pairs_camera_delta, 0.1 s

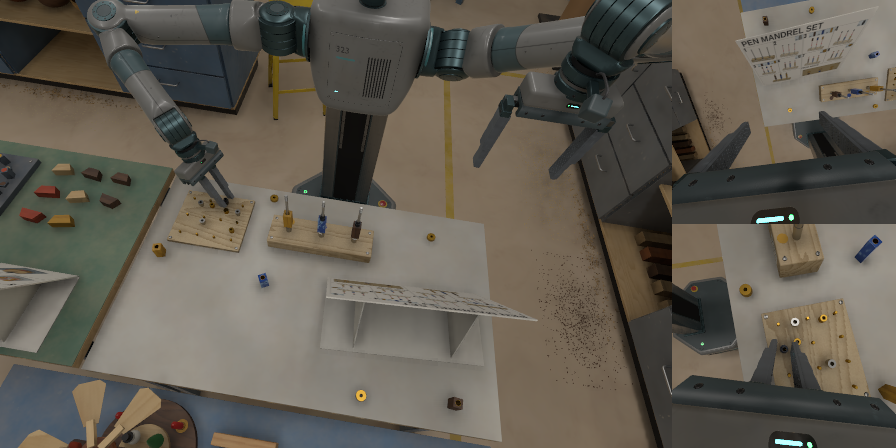R -332 -75 1072, 28 65 71, -48 74 -48, 25. L 326 -107 641, -7 52 85, -99 -16 2, 128. Base. Camera 1756, 7 -52 -85

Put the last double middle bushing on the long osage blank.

R: position x=+0 y=+0 z=+0 grip=-25 | L: position x=+0 y=+0 z=+0 rotation rx=+0.0 ry=-0.1 rz=+0.0 | base forward=+0 left=+0 turn_left=+0.0
